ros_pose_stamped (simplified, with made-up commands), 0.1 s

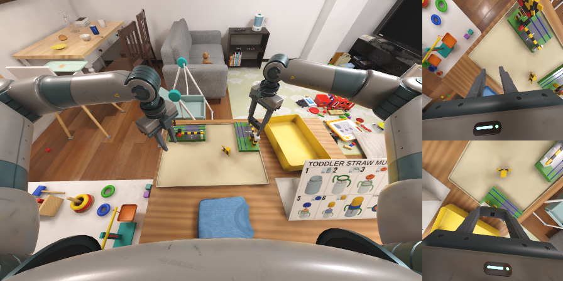R 602 -229 208, 0 1 -100, 84 54 0, 69. L 463 158 240, 0 0 -100, 81 -58 0, 39. Camera 130 -2 697, 60 -1 -80, -2 -100 0
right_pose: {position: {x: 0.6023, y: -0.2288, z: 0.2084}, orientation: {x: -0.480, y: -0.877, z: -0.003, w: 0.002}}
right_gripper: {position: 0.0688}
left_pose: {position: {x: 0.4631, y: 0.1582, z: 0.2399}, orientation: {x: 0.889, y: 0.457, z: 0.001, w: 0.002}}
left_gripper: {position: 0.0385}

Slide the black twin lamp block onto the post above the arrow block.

right_pose: {position: {x: 0.5919, y: -0.2523, z: 0.2101}, orientation: {x: -0.642, y: -0.766, z: -0.001, w: 0.003}}
right_gripper: {position: 0.0588}
left_pose: {position: {x: 0.4632, y: 0.1584, z: 0.2397}, orientation: {x: 0.889, y: 0.457, z: 0.001, w: 0.002}}
